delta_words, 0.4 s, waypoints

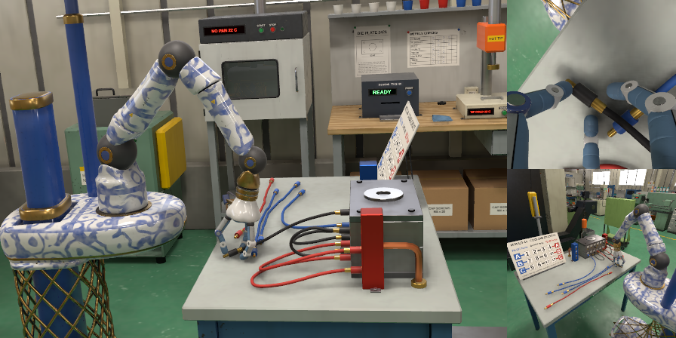R -86 666 1676, -23 97 -2, 97 23 8, 43, tips 0 -33 147, 25 14 147, -25 14 147. Base. Camera 1525, -2 26 97, 100 6 0

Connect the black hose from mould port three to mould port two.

R left 2 down 3 near 1 tipleft 5 close 17t500502500i492496500m508496500 B500500500
